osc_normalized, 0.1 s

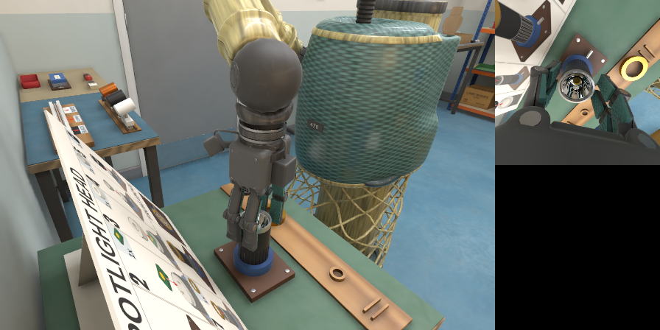R 652 247 98, 1 0 -100, -97 -26 -1, 63. Camera 904 517 420, -56 -66 -51, -77 63 3

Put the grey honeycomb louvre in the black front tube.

[-0.013, -0.020, 0.058, -0.008, -0.005, 0.046, -0.13]
